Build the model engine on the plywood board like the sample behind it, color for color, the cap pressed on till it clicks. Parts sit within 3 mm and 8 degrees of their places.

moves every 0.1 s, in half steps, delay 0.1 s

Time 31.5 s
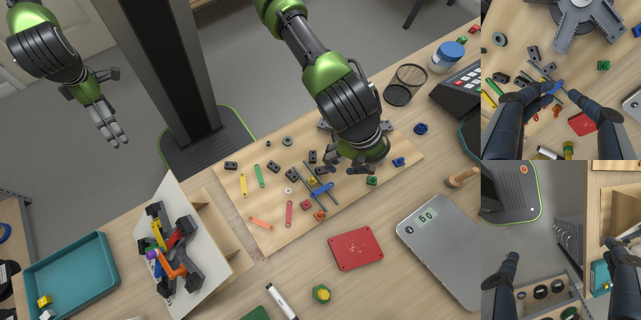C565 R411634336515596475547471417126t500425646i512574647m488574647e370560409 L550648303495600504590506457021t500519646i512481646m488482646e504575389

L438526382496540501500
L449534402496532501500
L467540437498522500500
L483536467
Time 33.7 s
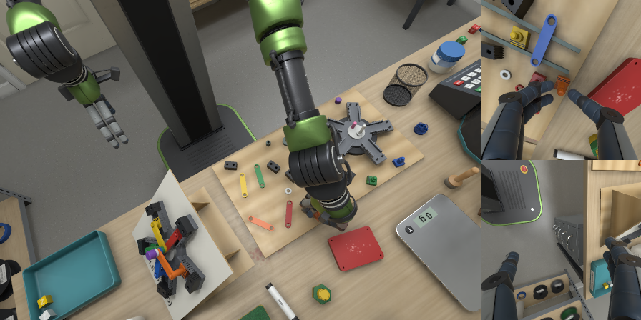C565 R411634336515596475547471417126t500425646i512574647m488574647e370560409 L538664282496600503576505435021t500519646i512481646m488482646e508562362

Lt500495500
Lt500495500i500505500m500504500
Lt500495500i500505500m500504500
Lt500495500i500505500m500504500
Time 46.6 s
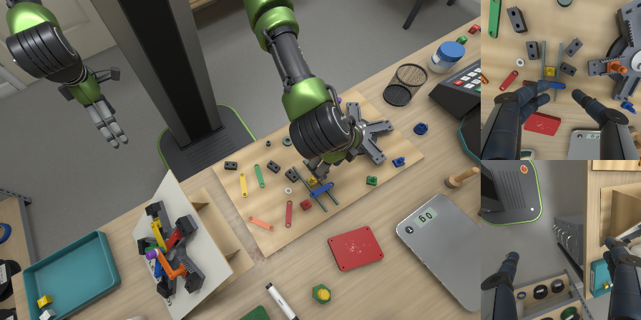C565 R411634336515596475547471417126t500425646i512574647m488574647e370560409 L543650307503600498588498547032t500525646i512476647m488476646e504572380

L476510468508588503500
L476510468504588503500
L476510468502590502500
L474508468499590504500
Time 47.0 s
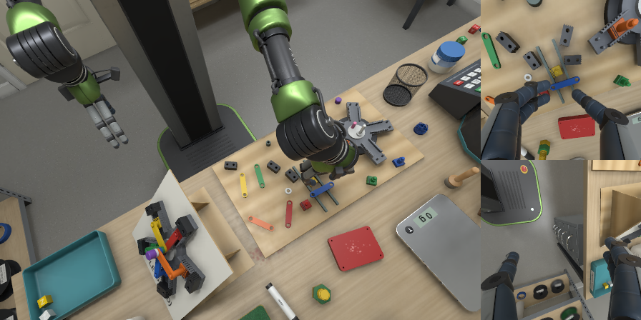C565 R411634336515596475547471417126t500425646i512574647m488574647e370560409 L539652302501600502600499498032t500525646i512476647m488476646e502572381

L476508468499590504500
L476510470499590504500
L476510468499590504500
L476510468497588504500
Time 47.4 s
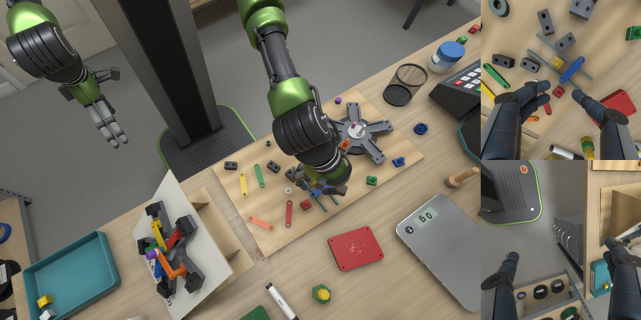C565 R411634336515596475547471417126t500425646i512574647m488574647e370560409 L535654296500600503586502449032t500525646i512476647m488476646e501573384

L478518471497582504500
L482528473497574504500
L486536482498554502500
L494536489498532502500
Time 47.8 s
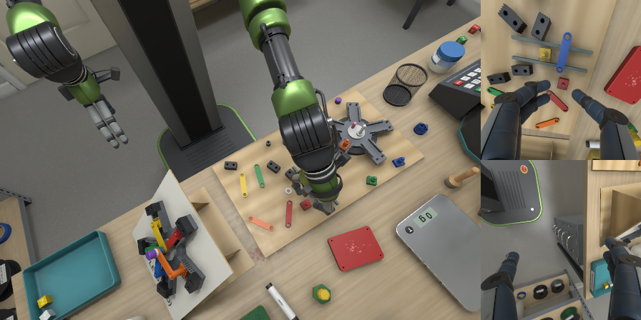C565 R411634336515596475547471417126t500425646i512574647m488574647e370560409 L531657291499600503554503416032t500525646i512476647m488476646e502573384

L496528497
hold
L500504502
hold
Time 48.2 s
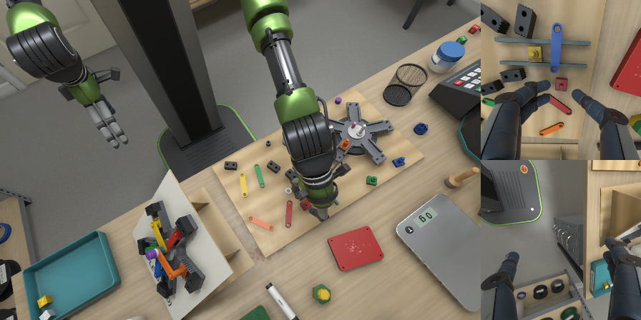C565 R411634335515596475547471417126t500425646i512574647m488574647e370560409 L531662290499600502545503411032t500525646i512476647m488476646e503572381

hold
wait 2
L500504502
L500512502
L499522504
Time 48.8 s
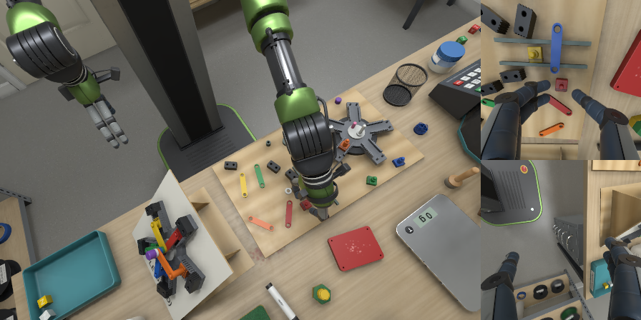C565 R411634336515596475547471417126t500425646i512574647m488574647e370560409 L531662290498600502546503411032t500525646i512476647m488476646e503572381

L499528504
L499526504
L500520502
L500512502
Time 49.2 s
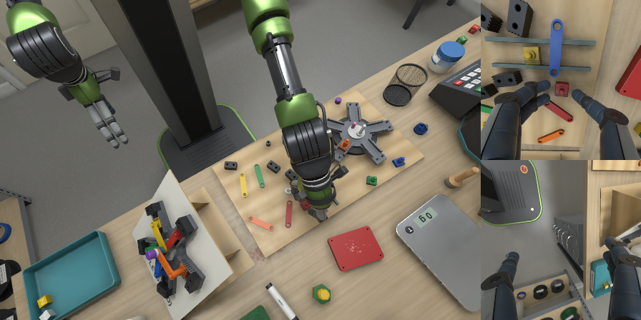C565 R411634336515596475547471417126t500425646i512574647m488574647e370560409 L531667290498600502546503411032t500525646i512476647m488476646e503571379

hold
hold
L500498502t500494499i500505499m500504500
Lm500505500
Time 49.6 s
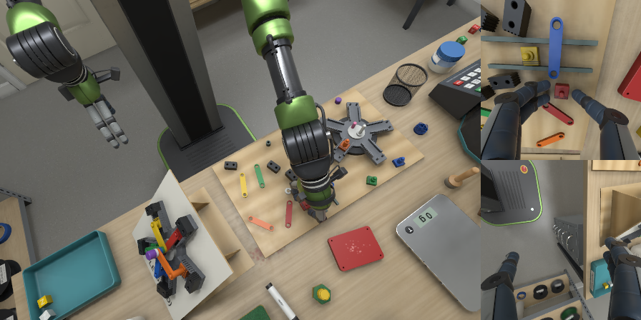C565 R411634336515596475547471417126t500425646i512574647m488574647e370560409 L531668290499600502546503411032t500525646i512476647m488476646e503571378

Lt500494500i500505500
Lt500495500i500504500m500505500
Lt500495500i500504500m500505500
Lt500495500i500505500m500505500
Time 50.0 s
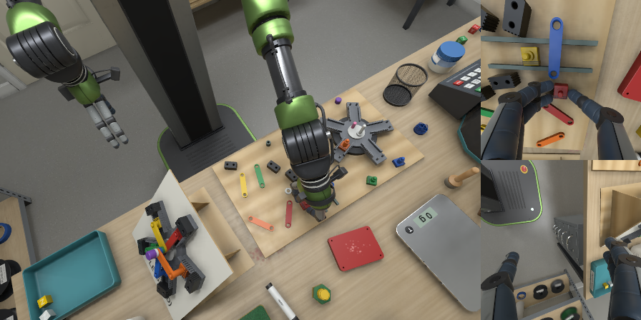C565 R411634336515596475547471417126t500425646i512574647m488574647e370560409 L531668290499600502546503411020t500519646i512481647m488482647e504571379

Lt500498500i500501500m500501500
Lt500495498i500503499m500503499
Lt500492496i500505497m500506497
Lt500491496i500507497m500507497
Lt500491497i500507498m500508498
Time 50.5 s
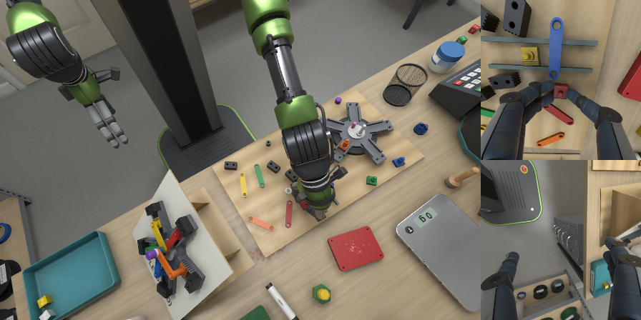C565 R411634336515596475547471417126t500425646i512574647m488574647e370560409 L531668291498600502546503411018t500517645i512482646m488482647e503571379

Lm500508498
hold
hold
L500488502
L502472502500498498500
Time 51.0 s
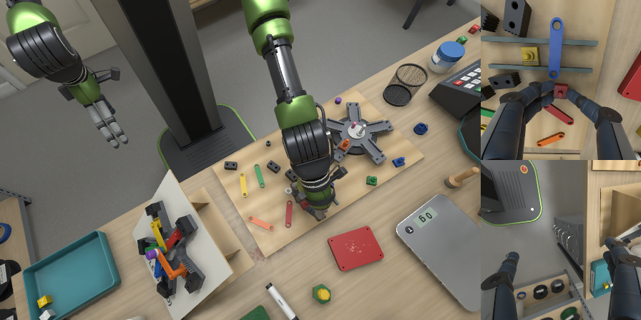C565 R411634336515596475547471417126t500425646i512574647m488574647e370560409 L531668291498600502546503411017t500517645i512482647m488483647e503571379

L505446507500494498500
L514426512500484498500
L536428529501464496500
L560442547501442494500
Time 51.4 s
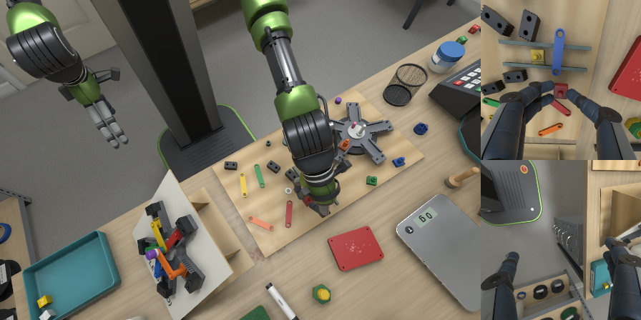C565 R411634335515596475547471417126t500425646i512574647m488574647e370560409 L533659291499600502550502414017t500517645i512482647m488483647e502573383

L576460559503426492500
L584470563501418490500
L588474563501416490500
L588476563499416490500
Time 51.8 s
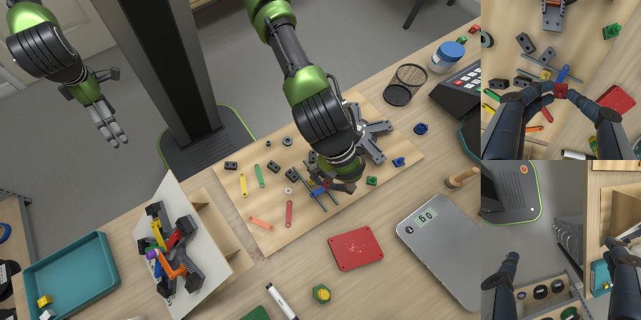C565 R411634336515596475547471417126t500425646i512574647m488574647e370560409 L545652300502600503580500440017t500517645i512482647m488483647e502575388

L588476565499416490500
L586476565500416488500
L586476565500418488500
L586476565498418488500
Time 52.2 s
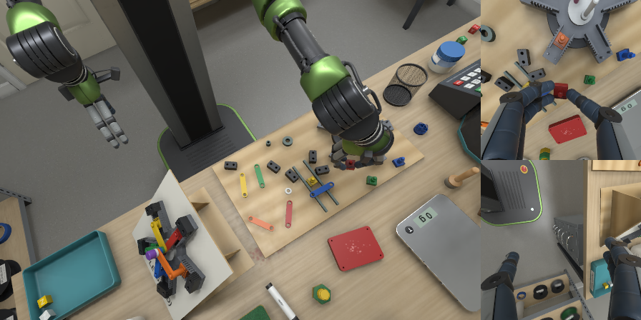C565 R411634336515596475547471417126t500425646i512574647m488574647e370560409 L559648311505600504599495484017t500517645i512482647m488483647e504575389

L586476565498418488500
L582480562497420490500
L573500555497430490500
L558522545497442492500
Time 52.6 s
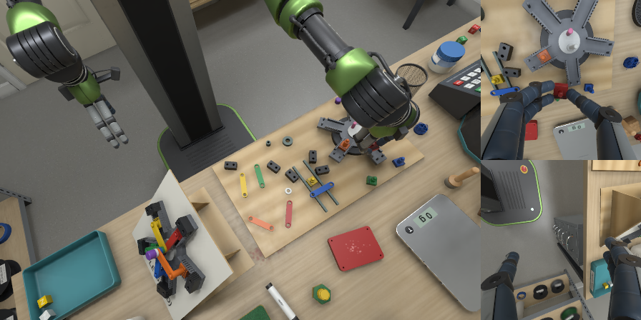C565 R411634336515596475547471417126t500425646i512574647m488574647e370560409 L573645321509599506595490530017t500517645i512482647m488483647e509573387

L536550529499464494500
L520566515499480496500
L505564507
L500550502500498500500
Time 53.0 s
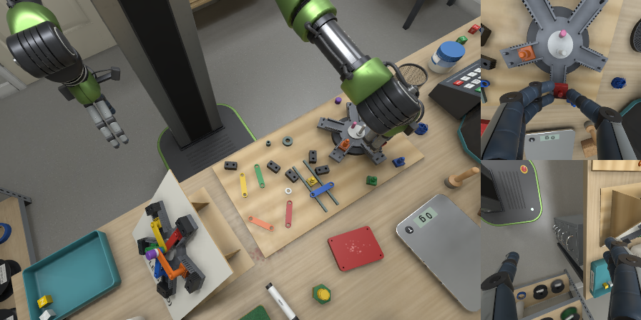C565 R412634336515596475547471417126t500425646i512574647m488574647e370560409 L580653326511599507586487549017t500517645i512482647m488483647e514571383

L498528502
hold
hold
hold
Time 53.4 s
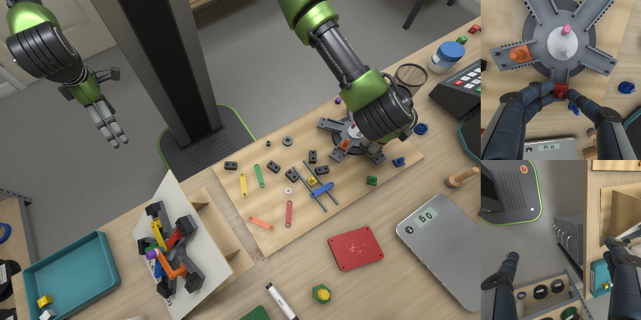C565 R412634336515596475547471417126t500425646i512574647m488574647e370560409 L580658326511599507586487549017t500517645i512482647m488483647e516569380

hold
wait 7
L500502502
L500506500498500498500
L500508500
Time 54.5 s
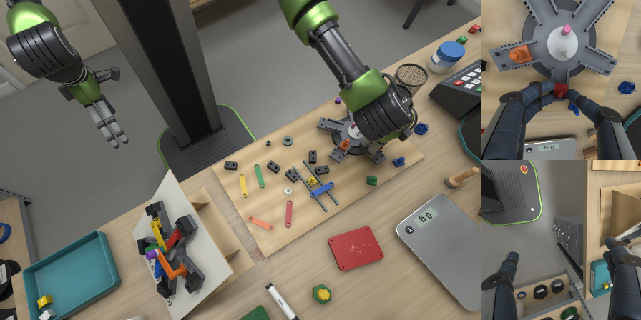C565 R412634336515596475547471417126t500425646i512574647m488574647e370560409 L580658326511599507586487549017t500517645i512482647m488483647e516569379

L498508500
hold
hold
L496498499
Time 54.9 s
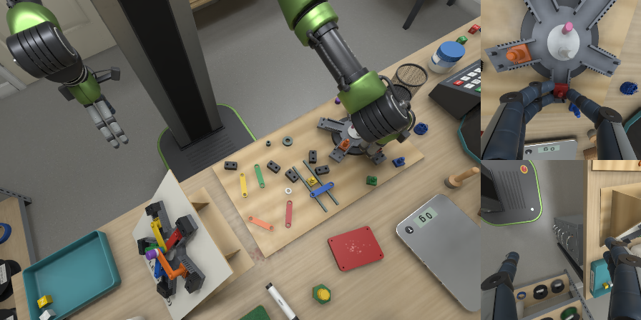C565 R412634336515596475547471417126t500425646i512574647m488574647e370560409 L580660326512599506586487549017t500517645i512482647m488483647e516569379

L496498499498500502500
L498500502495500507500
L501500504490500515500
L505502505487500520500
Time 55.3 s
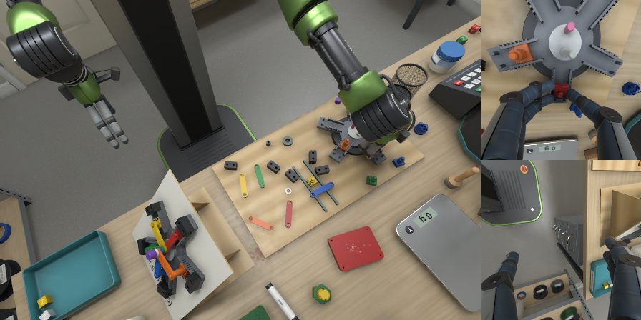C565 R411634336515596475547471417126t500425646i512574647m488574647e370560409 L579660325510599505586489550017t500517645i512482647m488483647e516569379

L505502505487500522500
L503502505491500517500
hold
L500500502497500504500
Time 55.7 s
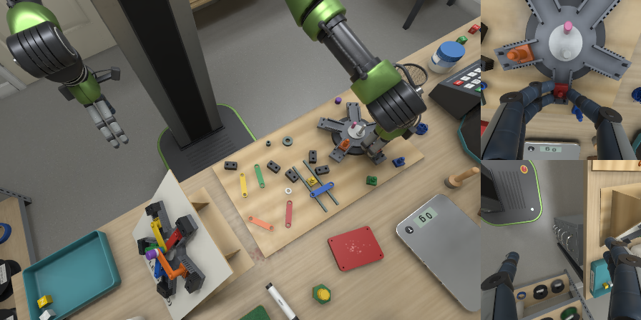C565 R412634336515596475547471417126t500425646i512574647m488574647e370560409 L580660326499600499587502550017t500517645i512482647m488483647e518569381

hold
hold
hold
Lt500496499i500504499m500504499
Lt500501500i500501500m500501500
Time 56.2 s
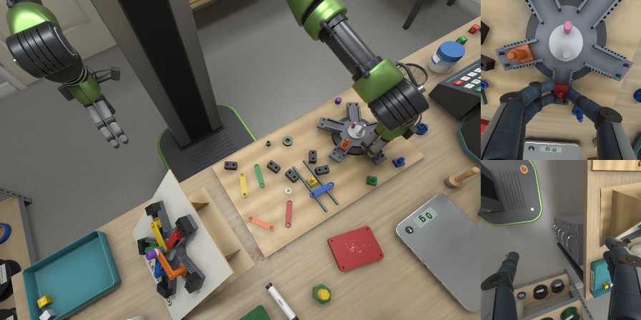C565 R411634336515596475547471417126t500425646i512574647m488574647e370560409 L580661326498600498587503550017t500517645i512482647m488483647e518569381

Lt500502500i500498500m500498500
Lt500503500i500497500m500497500
Lt500503500i500496500m500496500
hold
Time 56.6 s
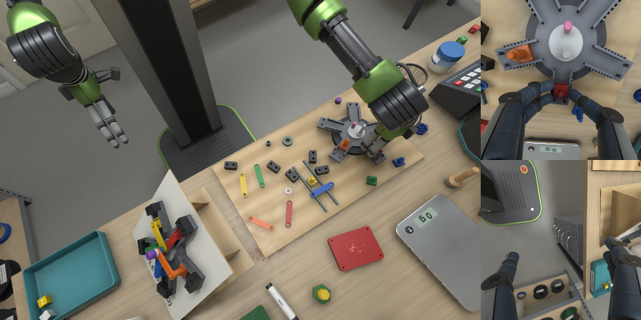C565 R412634336515596475547471417126t500425646i512574647m488574647e370560409 L580661326498600498587503550022t500520646i512480647m488481647e518569381

Lt500503500
hold
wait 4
L500486502
L500468502t500496500i500504500m500504500
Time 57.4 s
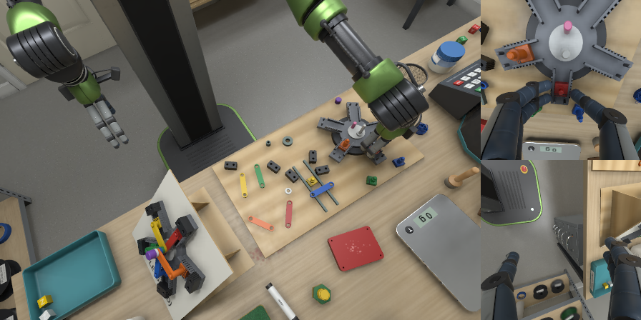C565 R412634336515596475547471417126t500425646i512574647m488574647e370560409 L580661326498600498587503550028t500523646i512478647m488478647e518569381

L498436500t500496499i500503499m500504499
L486416496500502500500t500497500i500504500
L454426479500514500500t500497499i500503499m500504499
L415456461502526502500t500501500i500499500m500501500
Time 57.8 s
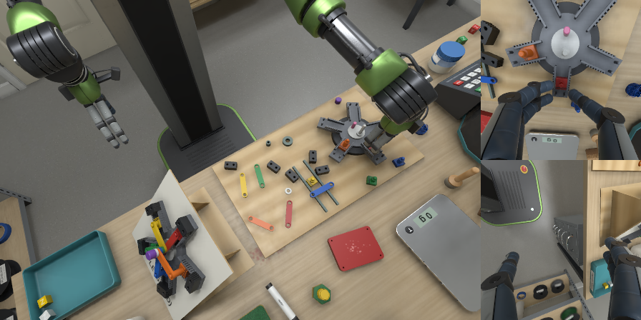C565 R412634336515596475547471417126t500425646i512574647m488574647e370560409 L580653326498600498587503550022t500520645i512481646m488481647e516571384

L385490445502538502500t500500501i500501500
L370512437502542502500t500500501m500499500
L364526436500544502500i500501500
L363532438499544504500
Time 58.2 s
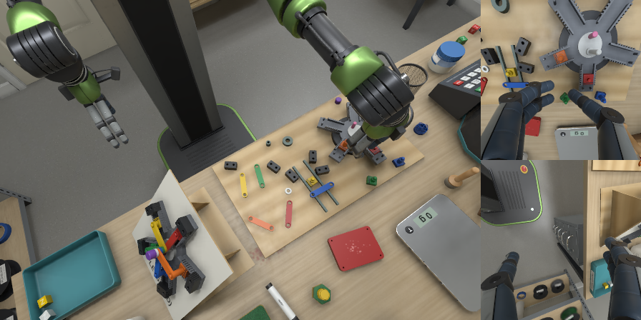C565 R411634336515596475547471417126t500425646i512574647m488574647e370560409 L564648318497600499594503534020t500520646i512482646m488483646e509573387

L375536442499542504500
L392540450499536504500
L426540465498524502500
L456538482498514502500
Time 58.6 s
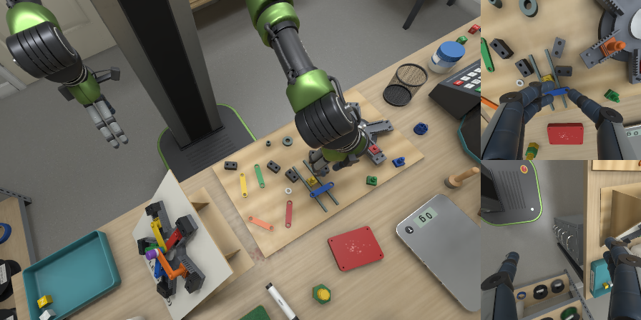C565 R411634336515596475547471417126t500425646i512574647m488574647e370560409 L543654308496600500599504510020t500519646i512482646m488482646e503573385

L483526493
hold
hold
L500500502
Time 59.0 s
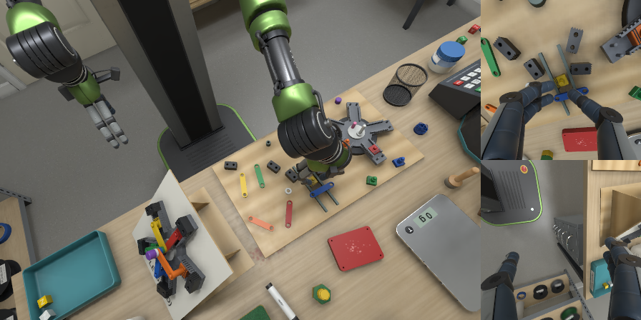C565 R411634336515596475547471417126t500425646i512574647m488574647e370560409 L537659305495600500600505504020t500519646i512482646m488482646e502573383

hold
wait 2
L500504502
L498512502
L498522500
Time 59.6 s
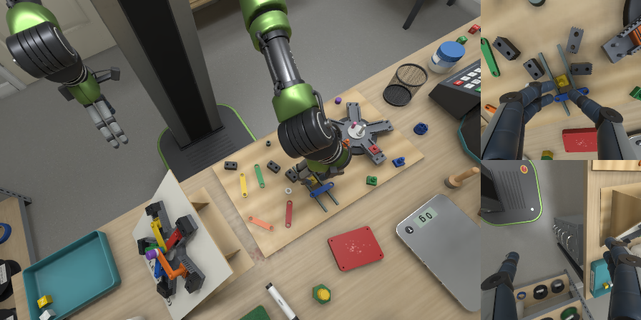C565 R411634336515596475547471417126t500425646i512574647m488574647e370560409 L537660305495600500600505504020t500519646i512482646m488482646e502573383

L498528500
L498526500
L498520502
L498512502
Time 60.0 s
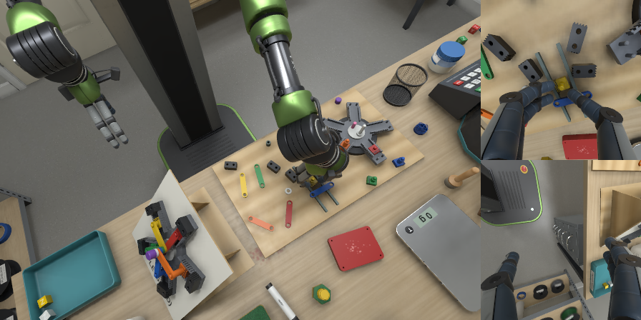C565 R411634336515596475547471417126t500425646i512574647m488574647e370560409 L537664305495600500600505504020t500519646i512482646m488482646e502572381

hold
hold
Lt500495499i500504500m500504500
Lt500494499i500505500
Lm500504500
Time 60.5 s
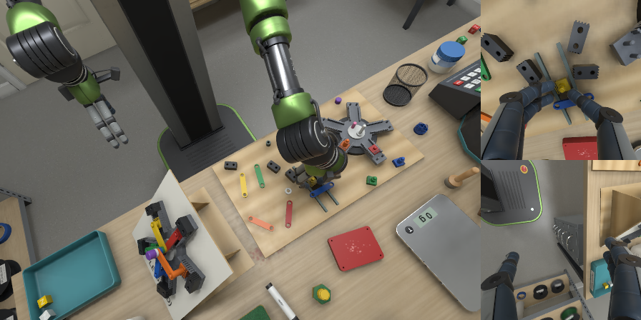C565 R411634336515596475547471417126t500425646i512574647m488574647e370560409 L537665305495600500600505504019t500518646i512483646m488483646e503572380

Lt500495500i500505500m500504500
Lt500496500i500505500m500504500
Lt500496500i500505500m500504500
Lt500495500i500505500m500505500
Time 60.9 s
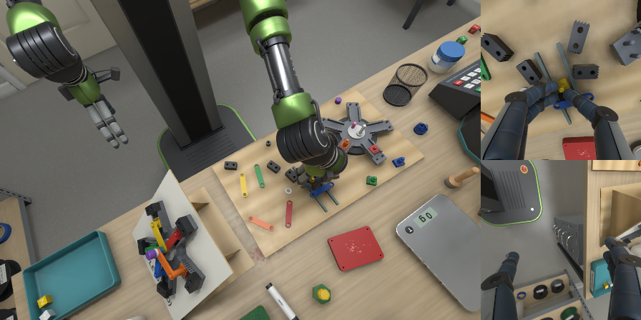C565 R411634336515596475547471417126t500425646i512574647m488574647e370560409 L537665305495600500600505504007t500512645i512489647m488487646e503572380

Lt500501500i500500499
Lt500501500i500500499m500505500
Lm500505500
L500500502t500496498i500504499m500501499
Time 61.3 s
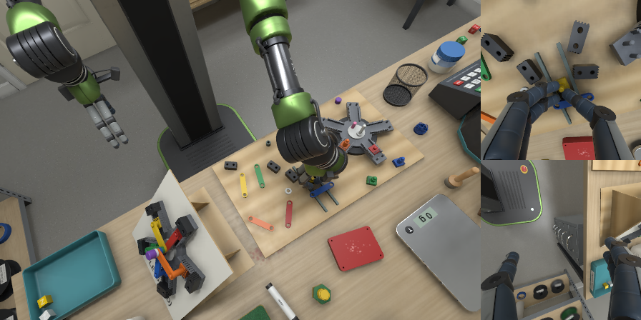C565 R411634336515596475547471417126t500425646i512574647m488574647e370560409 L537665305495600500600505504003t500511646i512489647m488492646e503572380

Lt500493498i500506499m500502499
hold
Li500506498
Li500507497m500501499
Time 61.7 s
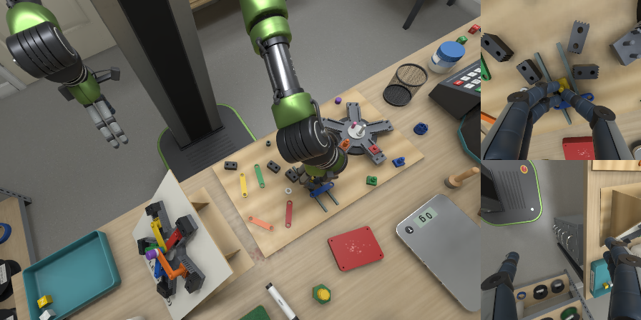C565 R411634336515596475547471417126t500425646i512574647m488574647e370560409 L537665305495600500600505504000t500508645i512490647m488495646e503572380

Lt500495498
hold
hold
L500488502
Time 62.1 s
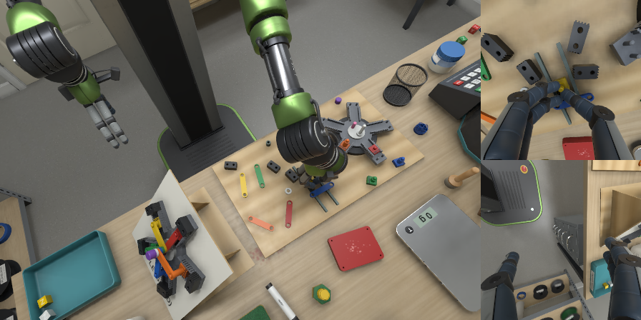C565 R411634336515596475547471417126t500425646i512574647m488574647e370560409 L537665305495600500600505504000t500508645i512490647m488496645e503572380

L500472502
L500442502
L502418502500496500500
L510406512498480500500
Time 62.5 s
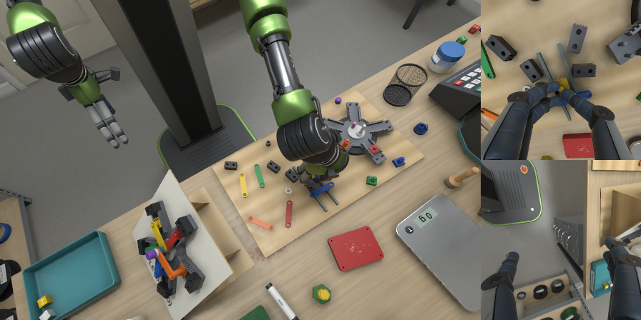C565 R411634335515596475547471417126t500425646i512574647m488574647e370560409 L537662305495600500600505504000t500508645i512490647m488496645e502573382

L523414524498460498500
L536440533498438498500
L545466541498424498500
L548484543496418499500
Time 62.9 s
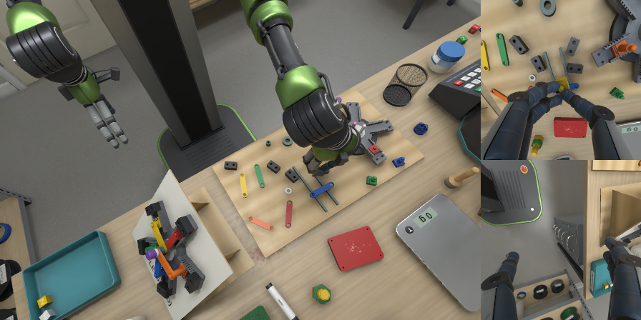C565 R411634336515596475547471417126t500425646i512574647m488574647e370560409 L540648308496600498597504522000t500508645i512490647m488496645e502574386

L550492544496416499500
L550494546496416499500
L550494546496414501500
L550494546496414501500
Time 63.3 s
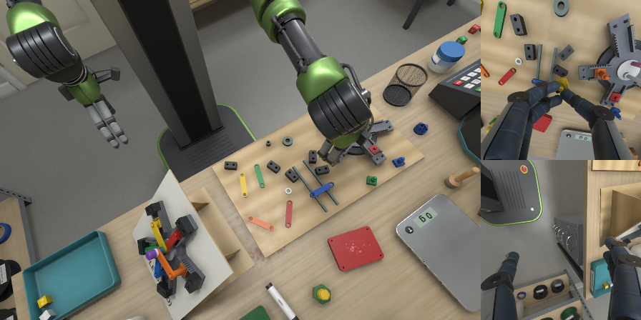C565 R411634336515596475547471417126t500425646i512574647m488574647e370560409 L548646315498600494576505564000t500508645i512490647m488496645e505574386

L550494546493414503500
L550494546493416503500
L550494548493416505500
L550494548489416505500
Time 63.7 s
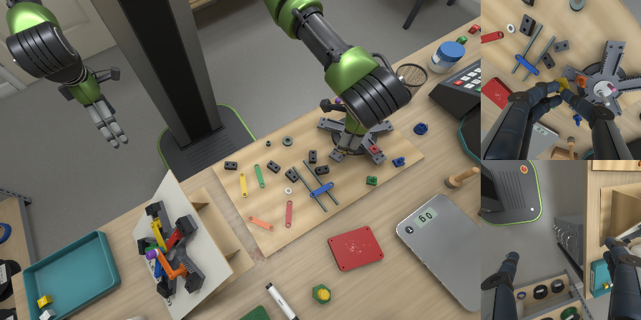C565 R411634336515596475547471417126t500425646i512574647m488574647e370560409 L557645322501599490537509593000t500508645i512490647m488496645e509573386

L548494547486416502500
L548494547482416501500
L548494547479416503500
L548494547477416505500
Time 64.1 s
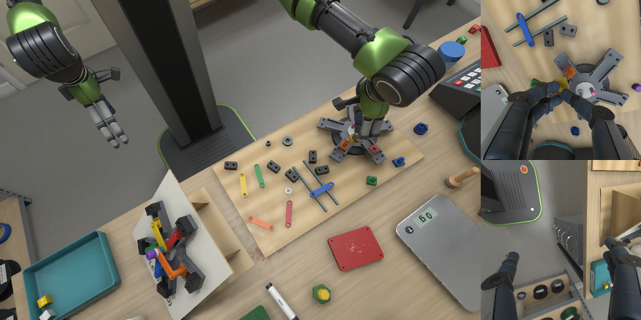C565 R412634336515596475547471417126t500425646i512574647m488574647e370560409 L565644329506598483489517598000t500508645i512490647m488496645e512573389

L548494545477416505500
L548496545478418509500
L550494546482418512500
L550494546484418516500
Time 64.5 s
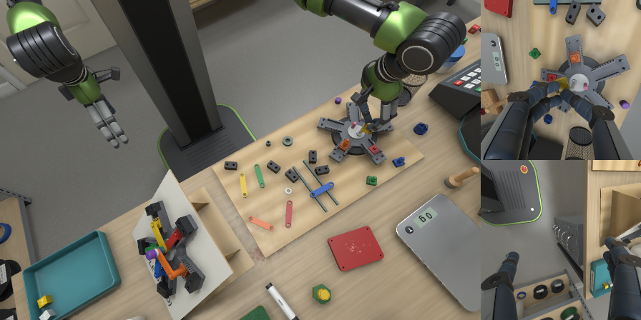C565 R412634336515596475547471417126t500425646i512574647m488574647e370560409 L573644336513596475445528579000t500508645i512490647m488496645e514574395

L548496545485420520500t500496499i500508497
L546506543487424522500
L541520538489432523500
L531544527495450520500
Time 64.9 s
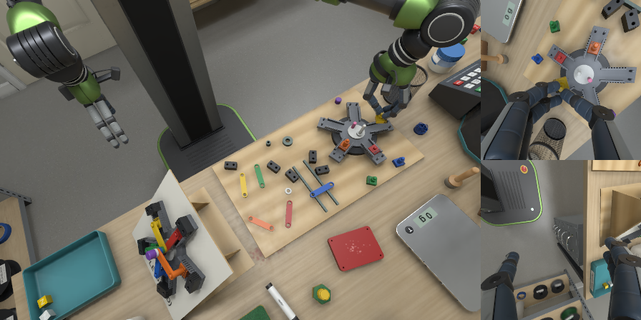C565 R412634336515596475547471417126t500425646i512574647m488574647e370560409 L582643343515595473413526543000t500508645i512491647m488496645e518574398

L518562517500470514500
L507564507505486511500
L502552502
L498530500
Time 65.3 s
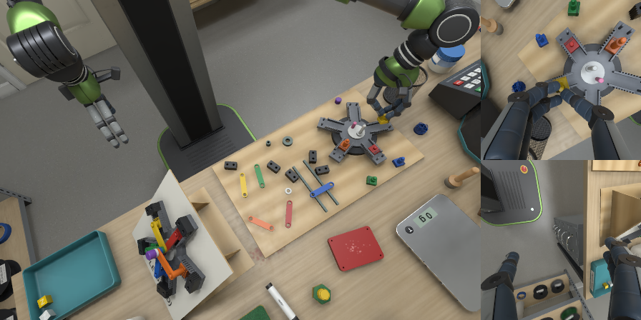C565 R412634336515596474547471417126t500425646i512574647m488574647e370560409 L586652347511596475404517522000t500508645i512491647m488496645e524572398

hold
L498502502500502500500
hold
hold
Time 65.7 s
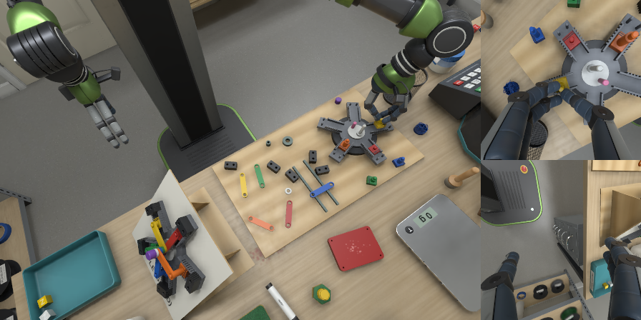C565 R412634336515596475547471417126t500425646i512574647m488574647e370560409 L586656347510597476404515521000t500508645i512491647m488496645e526571396

L498498500500500500500
L498498500
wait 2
L498500502504496503500
L498500500508494503500
